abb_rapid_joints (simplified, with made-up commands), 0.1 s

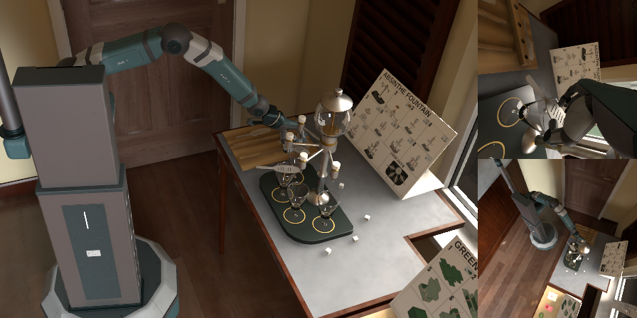R joints 93 61 78 -7 -47, 12 -721 148, -45 -29 -84, 54 -84 -1, 18, tips 16 23 107, 17 67 107, 6 44 67. Torso joints 706. Base. Camera -1397 -323 1415, 73 -10 -67, -10 -99 4
MoveAbsJ [92.7,61.3,78.4,-7.2,-46.9], v10, fine, tool0;
g_MoveTo 17.7;
Set_thumb [16.3,23.1,106.9];
Set_index [17.2,67.4,107.4];
Set_middle [6.1,44.3,67.2];
Set_torso [706.2];
Set_base [0.0,0.0,0.0];

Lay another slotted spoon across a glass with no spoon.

MoveAbsJ [92.6,61.8,78.9,-9.3,-48.9], v100, fine, tool0;
g_MoveTo 15.5;
Set_thumb [16.1,24.6,105.8];
Set_index [17.7,64.3,106.6];
Set_middle [6.2,44.3,66.7];
